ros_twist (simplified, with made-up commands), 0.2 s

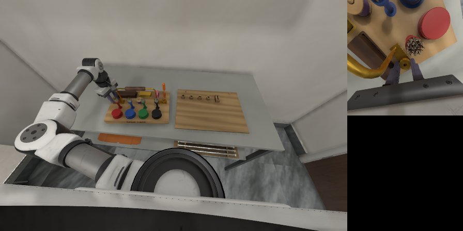R 696 400 66, 0 -1 -100, -94 33 0, 28. Base. Head 4 56. Camera 241 5 599, 56 4 -83, 7 -100 0

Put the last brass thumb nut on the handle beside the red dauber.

twist: {linear: {x: -0.002, y: -0.001, z: -0.001}, angular: {x: 0.01, y: 0.02, z: -1.34}}
gripper: {position: 0.038}
cmd_vel: {linear: {x: 0.000, y: 0.000}, angular: {z: 0.00}}
head: {pan: 0.00, tilt: 0.00}
